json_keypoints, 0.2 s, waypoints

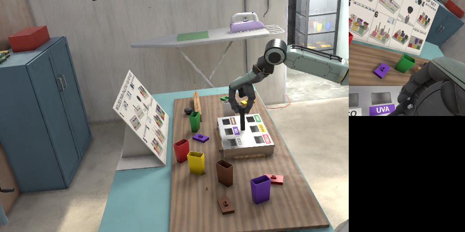R 571 -273 151, 0 0 -100, 64 -77 0, 17, tips 19 38 148, 31 73 150, 8 75 149, -13 52 67. Base. Camera 986 843 724, -12 -89 -44, -97 19 -12
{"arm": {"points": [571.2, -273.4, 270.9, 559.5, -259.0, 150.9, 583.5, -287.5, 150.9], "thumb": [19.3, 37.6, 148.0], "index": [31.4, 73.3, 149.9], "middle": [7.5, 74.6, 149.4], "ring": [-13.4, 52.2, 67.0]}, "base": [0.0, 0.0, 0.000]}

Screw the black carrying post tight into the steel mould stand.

{"arm": {"points": [571.0, -273.5, 270.9, 566.8, -263.2, 150.9, 575.9, -283.6, 150.9], "thumb": [21.4, 56.3, 142.2], "index": [29.0, 62.4, 146.0], "middle": [8.0, 65.6, 146.1], "ring": [-13.4, 52.3, 67.0]}}
